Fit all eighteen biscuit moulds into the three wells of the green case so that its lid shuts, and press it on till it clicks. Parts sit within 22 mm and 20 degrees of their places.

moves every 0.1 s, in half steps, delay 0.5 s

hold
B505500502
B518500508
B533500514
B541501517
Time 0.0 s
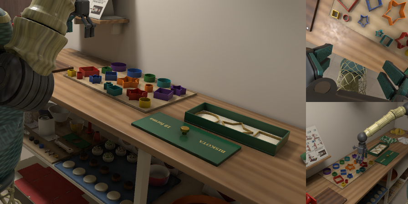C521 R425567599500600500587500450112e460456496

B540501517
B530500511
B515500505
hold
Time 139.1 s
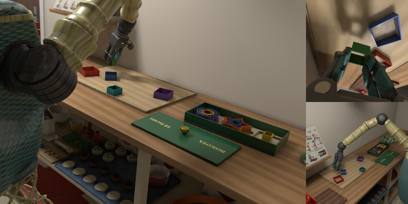C521 R456606661465590527440501420039e487487548

R580496424e552488431
R580496424e551490429
R580496424e548492429
R580496424e543494428
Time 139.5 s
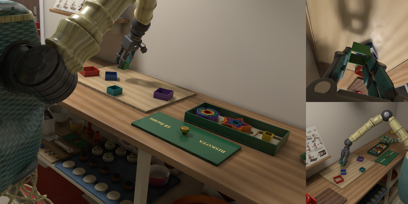C521 R473604645465590527440501420039e501482534

R580498424e542498427
R577500424e541500428
R580498424e539500427
R581498423e536502427
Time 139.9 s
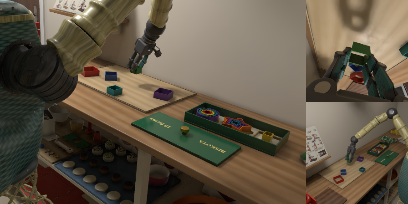C521 R492604626465590527440501420039e515479514

R583498424e535506426
R580500424e532508426
R579500426e528510427
R580500424e525510427
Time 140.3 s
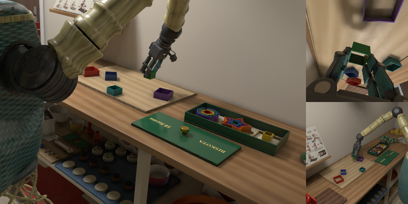C521 R507603612465590527440501420039e522479502

R580500424e524512429
R580500424e522514430
R580500424e521514432
R581500423e518516432
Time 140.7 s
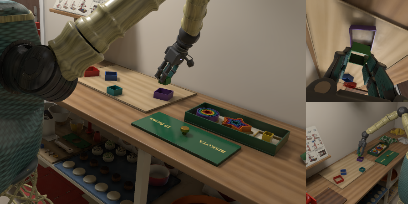C521 R524603595465590527440501420039e530481485

R580498424e515518435
R582500426e513520437
R582500426e513520440
R580502424e513520443
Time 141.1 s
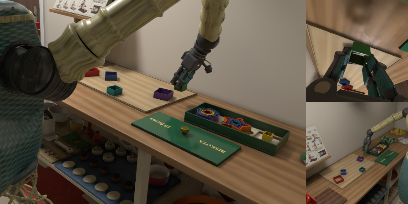C521 R541603579465590527440500420039e536484469

R581500423e510520446
R580500424e509522450
R580502424e509524453
R580502424e507524457
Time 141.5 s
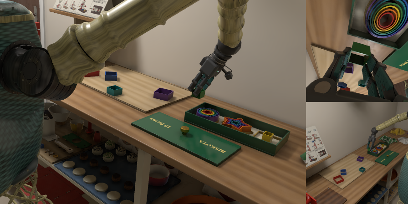C521 R560603561465590527440500420039e541489450

R580504424e506524462
R580504424e502510480
R582504426e495486511
R582504426e490472534
